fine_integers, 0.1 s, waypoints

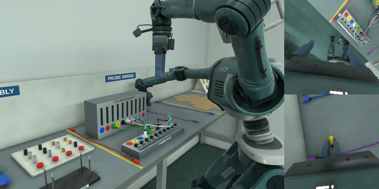R 522 -533 43, -27 -48 -84, -87 49 0, 12. L 363 206 377, 0 0 -100, 0 -100 0, 110. Base. Camera 288 905 450, 19 -96 -22, -98 -20 1
52174,-53324,4260,13179,-22592,3980,1217,36269,20564,37688,-31415,-7,11,11000,0,0,0

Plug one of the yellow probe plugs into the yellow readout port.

52246,-54194,7443,14062,-23083,3815,0,36228,20556,37694,-31415,-6,2,11000,80,12,8
